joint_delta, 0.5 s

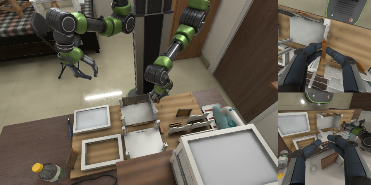R joints 47 -9 130 0 -103 -136, 330 -393 352, 18 46 -87, -11 89 45, 15, tips 0 -17 146, 12 15 146, -12 16 146. L joints -45 17 66 -15 -112 -40, 391 -90 157, -9 -16 -98, -16 98 -14, 2, tips 0 9 143, 12 -10 146, -12 -10 146. Torso joints 831. Base. Camera 830 -273 842, -59 11 -80, 20 98 -1

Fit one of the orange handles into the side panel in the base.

R500500501500500500499t500500500i500500500m500500500 L477526453472520436498t500471481i500528484m500527484 B500500500
